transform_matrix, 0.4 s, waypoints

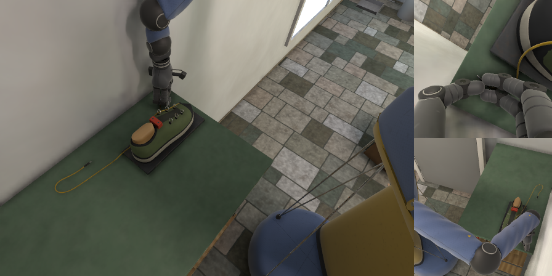R 735 -463 4, 0 1 -100, 15 99 1, 0, tips 0 -9 158, 15 7 160, -15 6 159. Base. Camera 585 218 792, -2 -54 -84, -100 -4 5
matrix: -0.988 0.155 0.003 0.735 0.155 0.988 0.009 -0.463 -0.002 0.010 -1.000 0.004; gripper: 0.000; thumb: 0.000 -0.009 0.158; index: 0.015 0.007 0.160; middle: -0.015 0.006 0.159
base: 0.000 0.000 0.000

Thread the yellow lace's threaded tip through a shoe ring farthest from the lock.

gripper: 0.004; thumb: 0.000 -0.016 0.158; index: 0.015 0.014 0.160; middle: -0.015 0.013 0.159
